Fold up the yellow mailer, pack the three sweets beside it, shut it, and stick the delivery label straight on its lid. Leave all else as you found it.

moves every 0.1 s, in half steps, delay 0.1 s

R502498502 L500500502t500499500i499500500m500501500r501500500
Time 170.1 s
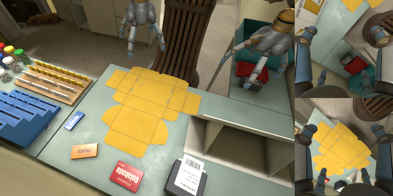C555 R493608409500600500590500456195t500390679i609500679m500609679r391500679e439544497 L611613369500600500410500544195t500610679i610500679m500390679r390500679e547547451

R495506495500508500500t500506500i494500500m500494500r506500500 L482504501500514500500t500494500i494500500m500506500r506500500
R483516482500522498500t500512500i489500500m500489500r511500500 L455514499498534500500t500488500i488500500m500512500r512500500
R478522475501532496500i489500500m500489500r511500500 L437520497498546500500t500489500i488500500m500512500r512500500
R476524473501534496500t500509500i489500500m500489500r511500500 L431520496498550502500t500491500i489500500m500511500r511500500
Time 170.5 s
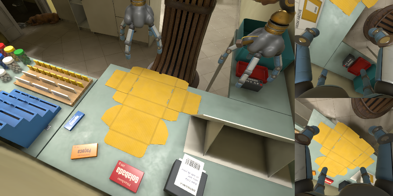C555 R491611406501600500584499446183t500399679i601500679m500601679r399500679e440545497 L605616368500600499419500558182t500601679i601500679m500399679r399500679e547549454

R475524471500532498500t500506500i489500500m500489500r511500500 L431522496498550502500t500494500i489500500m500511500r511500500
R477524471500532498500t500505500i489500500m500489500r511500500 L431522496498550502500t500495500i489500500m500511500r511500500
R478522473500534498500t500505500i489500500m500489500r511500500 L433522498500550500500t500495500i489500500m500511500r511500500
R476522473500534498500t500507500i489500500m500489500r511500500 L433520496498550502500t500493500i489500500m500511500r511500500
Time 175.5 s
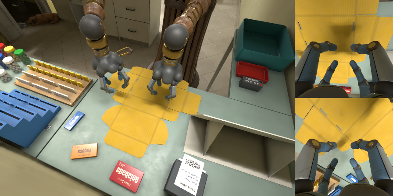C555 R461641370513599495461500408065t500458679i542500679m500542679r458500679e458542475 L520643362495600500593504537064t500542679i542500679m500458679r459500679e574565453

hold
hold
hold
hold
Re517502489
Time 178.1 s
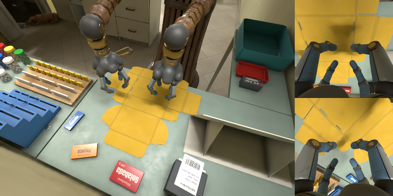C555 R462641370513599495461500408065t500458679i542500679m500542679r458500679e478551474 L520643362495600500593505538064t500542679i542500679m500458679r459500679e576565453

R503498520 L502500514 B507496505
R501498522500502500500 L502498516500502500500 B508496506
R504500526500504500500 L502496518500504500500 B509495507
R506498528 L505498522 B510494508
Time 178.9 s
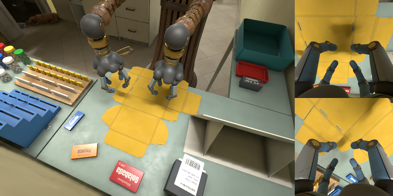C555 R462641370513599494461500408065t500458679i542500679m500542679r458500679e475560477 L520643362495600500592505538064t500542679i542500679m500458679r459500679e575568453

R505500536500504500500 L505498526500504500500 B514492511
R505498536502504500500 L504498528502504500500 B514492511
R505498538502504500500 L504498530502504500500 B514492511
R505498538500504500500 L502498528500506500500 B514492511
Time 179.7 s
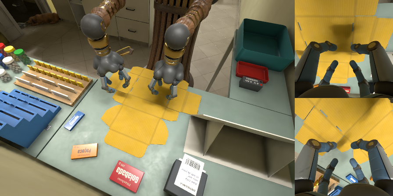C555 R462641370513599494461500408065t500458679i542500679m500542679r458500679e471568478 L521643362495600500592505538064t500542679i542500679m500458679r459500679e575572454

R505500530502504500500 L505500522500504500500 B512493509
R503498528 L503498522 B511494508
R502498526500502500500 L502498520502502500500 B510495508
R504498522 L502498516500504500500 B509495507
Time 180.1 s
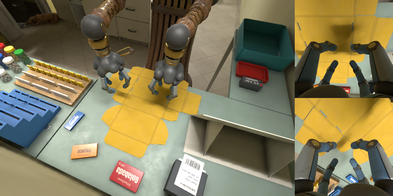C555 R463641370513599495462500408065t500458679i542500679m500542679r458500679e470571477 L521643362495600500592505538064t500542679i542500679m500458679r459500679e575574454

R504498520500502500500 L502500514 B507496506
R502498516 L502500514 B506496505
R502500514500502500500 L502498510 B505497504
R502498510 L502498508 B504498502
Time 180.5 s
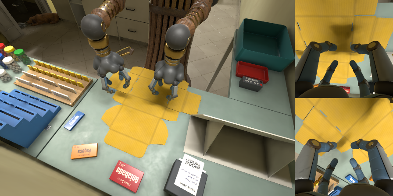C555 R463641370513599495462500408065t500458679i542500679m500542679r458500679e469573478 L521643362495600500592505538064t500542679i542500679m500458679r459500679e575575454

R502498506 L502498504502502500500
hold
L502498502500500500500
hold
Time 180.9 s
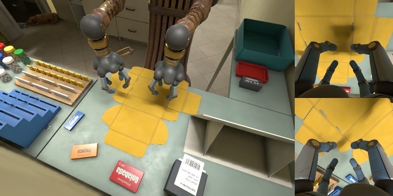C555 R463641370513599494462500408065t500458679i542500679m500542679r458500679e469573478 L521643361495600501592505538064t500542679i542500679m500458679r459500679e575575453

hold
hold
E499500
E486504
E461511
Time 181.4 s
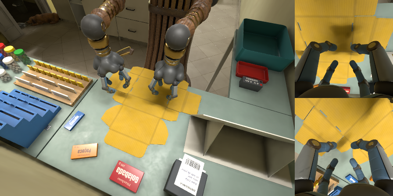C555 R463641370513599495462500408065t500458679i542500679m500542679r458500679e469573478 L521643362495600501592505538064t500542679i542500679m500458679r459500679e575575453

E437517
E430520
E445515
hold
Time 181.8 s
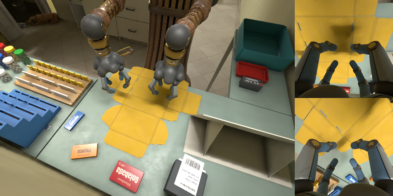C555 R463641370513599495462500408065t500458679i542500679m500542679r458500679e469573478 L521643362495600501592505538064t500542679i542500679m500458679r459500679e575575453

hold
hold
hold
hold
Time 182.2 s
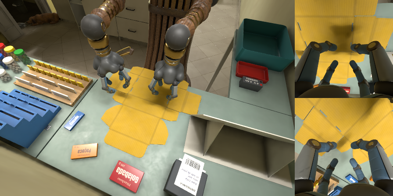C555 R463641370513599495462500408065t500458679i542500679m500542679r458500679e469573478 L521643362495600501592505538064t500542679i542500679m500458679r459500679e575575453

hold
R499514503 L496530501
R496530501 L491560499
R496538499 L491574497
R496536499 L493568498
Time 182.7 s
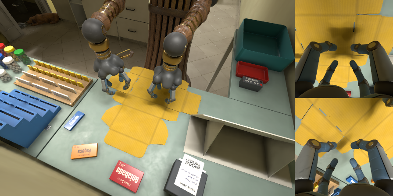C555 R462645370513599495462500408065t500458679i542500679m500542679r458500679e468573477 L520651361495600501592504538064t500542679i542500679m500458679r458500679e574574453

R496534501 L496548499
R496534501 L498526501
R496534501501502502500 L501516502
R498532501 L501518504
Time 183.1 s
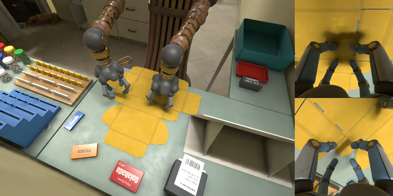C555 R461654370513599495462500408065t500458679i542500679m500542679r458500679e468573476 L519660361495600501592504538064t500542679i542500679m500458679r458500679e572574451

R498520501 L501518504
Lt500502501
R500500500
Lr499500501
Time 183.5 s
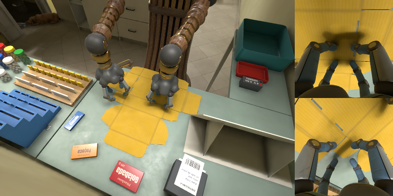C555 R461657370513599495461500408065t500458679i542500679m500542679r458500679e468572475 L519661361497600500592503538063t500541678i542500679m500458679r459500678e572573450

R503500501 L501516504500502506500t500502502
R503512501 Lt500502501i499500500m500501500
R505524503 Lt500498500i495500499m500505499r504499499
R515518495 Lt500496499i492500498m500508498r508499498
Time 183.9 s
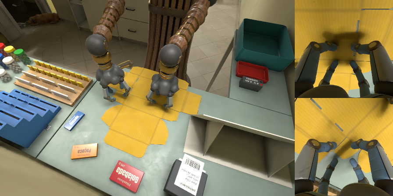C555 R461659370513599495461501408065t500458679i542500679m500542679r458500679e468572475 L519661361497600500593503538063t500542678i542500679m500459679r458501678e572573450

R522504491497500497500
R517496495493500483500 Lr505500499
R503488501486500469500 Lt500498501i500500499m500500499r501500500
R493480504483500461500r501500501 Lt500503503i508500502m500492502r492500502
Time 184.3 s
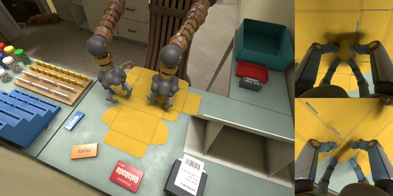C555 R464659368520598492461500408065t500458679i542500679m500542679r456500679e468572475 L519661361497600501593502538055t500540677i534500677m500466677r465500677e572573450

R492472507483500459500
R495462504483500459500r503500500 Lt500503503
R500454500483500459500r505500499 Lt500503503
R511450496484500463500r508500498 Lr496500501
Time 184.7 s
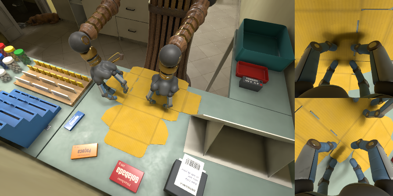C555 R463653369546586480461500408065t500458679i542500679m500542679r451500681e465573479 L519661361497600501593502538064t500542678i542500679m500458679r459500678e571573450

R523452493486500469500r511500497 Lr497500501
R540460487491498480500r513499496 Lr499500501
R557472482r514499497
R564486477500500494500 Lr501500500
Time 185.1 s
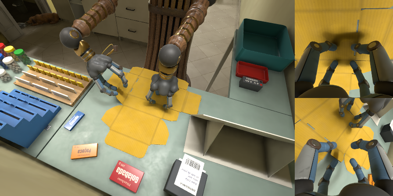C555 R467642367560575474461499408065t500458679i542500679m500542679r461500677e464573481 L519661360497600501593502537065t500543679i542500679m500458679r457500679e571573449

R562496478500500494500
R560508479498500492500r496499503 Lr501501500
R558522479495500491500r493499503
R555536480r491499503
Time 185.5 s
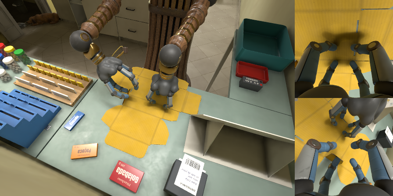C555 R480642361563572473461500408065t500458679i542500679m500542679r468500676e466573479 L519661360497600501593502538064t500542679i542500679m500458679r457499679e571573450

R546544481r491499502 Lr501502500
R536544487r493500502
R523540493r494500502 Lt500503502
R514526498r495500501
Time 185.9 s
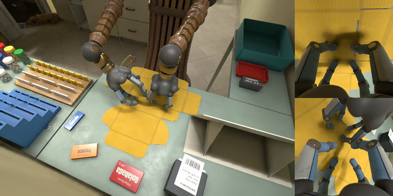C555 R489651358565571473461500408065t500458679i542500679m500542679r458499679e467572475 L519661360497600501593502538064t500542679i542500679m500458679r458500679e571573450

R504508501
R497476505501500502500r495501501
R486442509501500504500i504499502 Lm502498500
R470422512505500509500 Lr501502500
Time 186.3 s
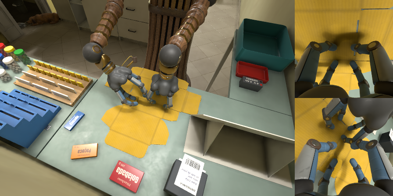C555 R489649358564571472461500408065t500458679i541500679m500542679r456499679e468572475 L519661360497600501593502538064t500542679i542500679m500458679r458500679e571573450

R465424515506500513500i501500500r501500500 Lm500499500
R476450510506500511500r503500499
Ri499500499
hold
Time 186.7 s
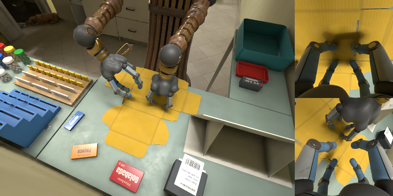C555 R483637361559577475460500408065t500458679i543500679m500542679r456500679e468573479 L519661360497600501593502538065t500542679i542500679m500458679r458501679e571573450

hold
R501498502r501500500
hold
Lr499500500
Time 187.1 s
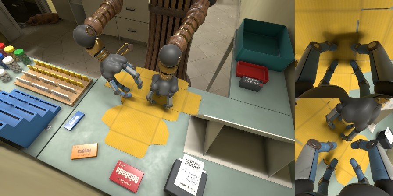C555 R483637361559577475461500408065t500458679i542500679m500542679r457500679e468573479 L519661360497600501593502538065t500542679i542500679m500457679r458501679e571573450

Lr499499500
R500500515501500504500 L506508513
R498498547504498513500 L515480535t500504501
R495496577509498520500 L524450555
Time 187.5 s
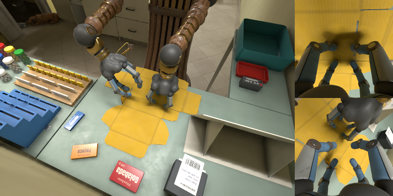C555 R482637363557578476461500408065t500458679i542500679m500542679r458500679e468574480 L519660362497600501593503537065t500542680i542500679m500457679r458500679e572573450

R495492590510500524500 L526430563t500500499
R496494592510500526500 L528428562t500497499
R495498590510500526500 L526430561
R494500586512498524500 L523452553502498499500
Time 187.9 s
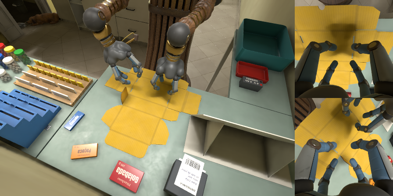C555 R480636382542589481461499408065t500458679i542500679m500542679r458500679e474578494 L525646374494600499593505537067t500544679i542500679m500457679r458500679e583577462

R494502586512498524500 L517504541
R495506583512500524500 L512552525
R499518582512500524500 L506580511
R504534578511500522500 L501578502
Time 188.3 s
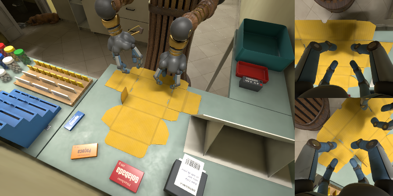C555 R479637400526596488461499408065t500458679i542500679m500542679r458500679e481579509 L528650382495600500592505538065t500542679i542500679m500457679r458500679e590578468

R507552569508500518500 L500556500
R508566552507498515500 L501534502
R506576532505498509500 L501522502
R504568513 L501516502
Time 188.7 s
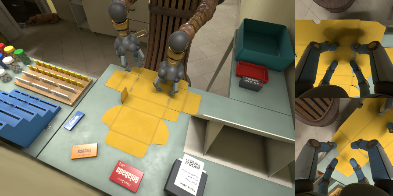C555 R480650413514599494462500408065t500458679i542500679m500542679r458500679e485578520 L528660382495600501592504538065t500542679i542500679m500457679r458500679e589578467

R502538506501500502500
R500510500 Lt500501501
hold
Lt500501501r500500501
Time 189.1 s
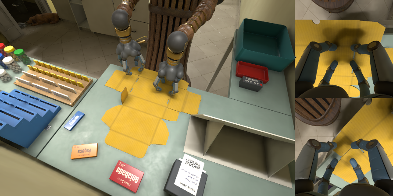C555 R480657414513599495462500407065t500458679i542500679m500542679r458500679e485578521 L528661382497600501592503539065t500542678i542500679m500457679r458500678e588578467

R503504501
R503520501
R508526499 Lt500502502
R519516494
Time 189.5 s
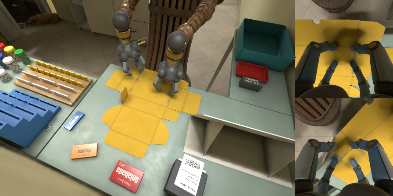C555 R480660414513599495462500408065t500458679i542500679m500542679r458500679e485578520 L528661382497600500592503539065t500542678i542500679m500457679r458500678e588578467

R523500493496500495500
R511494496491500478500
R499486503487500464500
R493478504483500459500
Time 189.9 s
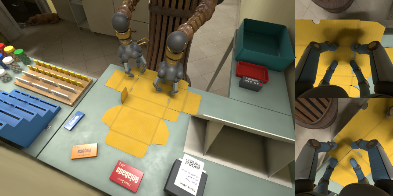C555 R483659413522597491462500408065t500458679i542500679m500542679r456500679e485578521 L528661382497600501592502539065t500542679i542500679m500457679r458500679e588578467

R493470504483500459500
R494460502483500459500r505500499
R502452499483500461500r507500499
R515450495485500465500r510501498
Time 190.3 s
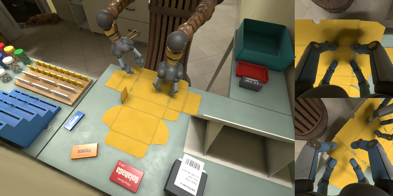C555 R482652414548585480462500408065t500458679i542500679m500542679r450499681e486578523 L528661381497600501592502539065t500542679i542500679m500457679r458500679e588578467

R529454491488500470500r513501497 Lt500502502r500499501
R545462483r517502496
R562476478497498490500r517502497
R566488477498498492500r507502500
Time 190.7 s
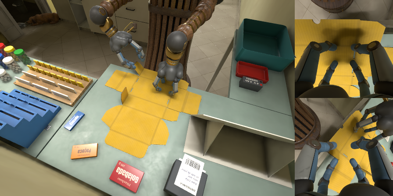C555 R487642411560576475461500408065t500458679i542500679m500542679r464499676e486578524 L528661381498600501592502538065t500542679i542500679m500457679r458501679e588578466

R560498477496500493500r499502502 Lr499498500
R558510477495500491500r495501502
R557524480497500490500r493501503
R550538480r491501503 Lt500503501
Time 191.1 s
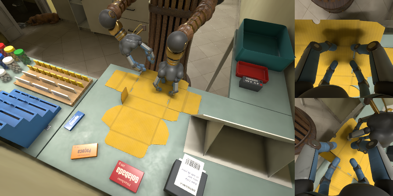C555 R501642406564572474462500408065t500458679i542500679m500542679r468501676e487578523 L528661381497600501592502539064t500541679i542500679m500457679r458500679e588578466

R543544482r490500503
R530544488r492500502
R520536496r493500501
R510522499
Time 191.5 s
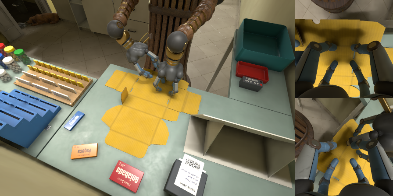C555 R508652402565571474462501408065t500458679i541500678m500542679r459501679e486578520 L528661381497600501592502539065t500542678i542501679m500457679r458500679e588578466

R503498501i503500502 Lt500503502r499499501
R493464504499500503500r495499502
R480434509502500506500i505500502 Li502498500
R467422515506500513500i502500501 Lt500503502i501499500
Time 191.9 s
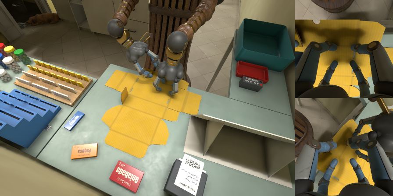C555 R508648403565571473462500408065t500458679i542500679m500542679r455501680e486578521 L528661381497600501592502538065t500542679i542500679m500457679r458500679e588578467

R465432515506500513500r501500500
R480462509502500508500i499500500r503500499
R495488504
Ri499500499 Lt500504502r498499501
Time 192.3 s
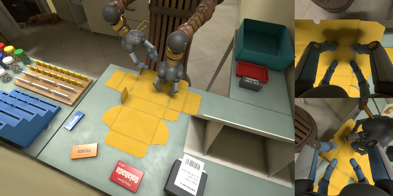C555 R502637405559577475461500408065t500458679i543500680m500542679r456500680e487578523 L528661381497600501592502538065t500542679i543500679m500457679r458500679e588578466

hold
hold
hold
R500500500
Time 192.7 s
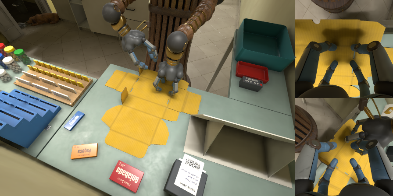C555 R502637405559577475462500408065t500458679i542500679m500542679r457500679e487578523 L528661381497600501592502539065t500542679i543500679m500457679r458500679e588578466

R500502500
Lr498498501
hold
hold
R496498493494472514500 L493486471512480517500
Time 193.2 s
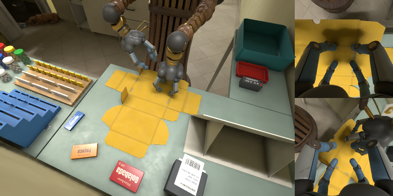C555 R502637405559577475462500408065t500458679i542500679m500542679r457500679e487578523 L528661381497600501592502538065t500542679i543500679m500457679r458500679e588578466

R489496487488446527500 L485456440523460526500
R487494479486436534500 L482434424528450529500t500499500r499500500
R488496483486434534500 L483428428528450529500t500497498r501501499
R491494486486434534500 L484426432528452527500
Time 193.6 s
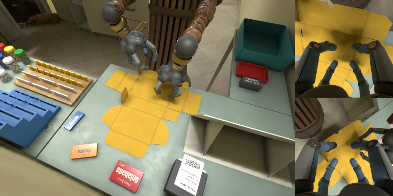C555 R500637403552584487493489401065t500458679i542500679m500542679r457500679e483579515 L524653371482598512579507560068t500545681i543500679m500457679r456499680e581577457

R492494488486436534500 L486426435529452524500e456476434
R492496488486436534500 L497430446526452521500
R491502486486436534500 L512440467521454514500
R491506486486438534500 L542468507508470498500
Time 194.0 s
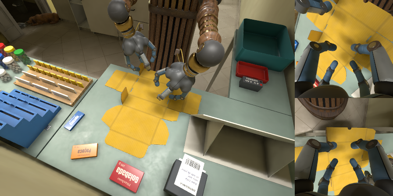C555 R497637400533594499545483412065t500458679i542500679m500542679r457500679e480579505 L521637357459589520551504586065t500542679i543500679m500457679r458499679e574572445

R492514488485438532500 L563496551496490482500
R492536488486444530500 L572510574490498476500
R493560490489454525500 L572512576488500476500
R494584494494474514500 L569520572490502476500
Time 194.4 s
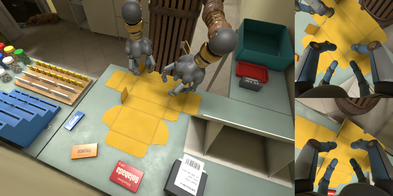C555 R494641396510599498582491444065t500458679i542500679m500542679r457500679e480579502 L533634364464592515538500593065t500542679i543499679m500457679r458499679e582576455

R497594497497492505500 L564532570492502475500
R497574499 L554548565493502477500
R500546500 L544564559492500482500
R501528502 L529582543496500487500
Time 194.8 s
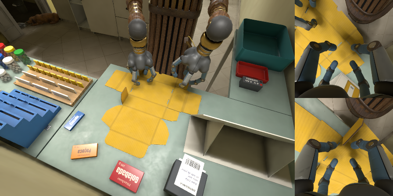C555 R493658395504600497589495454065t500458679i542500679m500542679r457500679e481578500 L548641378481598508538500592066t500542679i543499679m500457679r458499679e596579471

R501518504 L514586525498500492500
L505556509
hold
R501516504 L500500500
